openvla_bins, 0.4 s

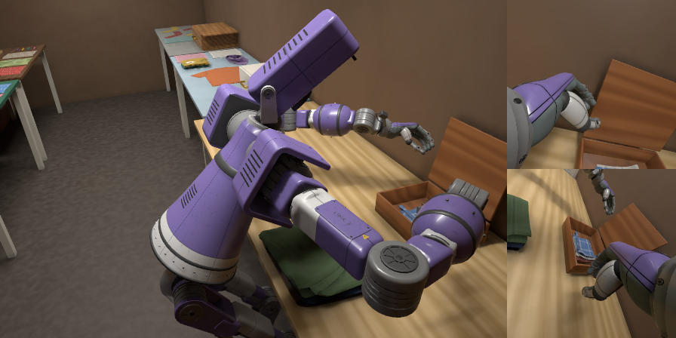R 487 168 1002, 19 84 52, 29 -55 78, 28, tips 15 25 124, 21 68 125, 4 69 125, -12 69 122. L 580 -71 1334, 59 76 -28, -78 46 -42, 27, tips 15 -25 124, 21 -68 125, 4 -67 125, -12 -69 122. Base. Camera 820, -5 -87 -49

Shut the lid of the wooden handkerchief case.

128 128 128 128 128 128 75 128 128 128 128 128 128 128 128 128 128 128 128 151 118 138 90 97 111 73 128 128 128 128 128 128 128 128 128 128 128 128 128 128 128
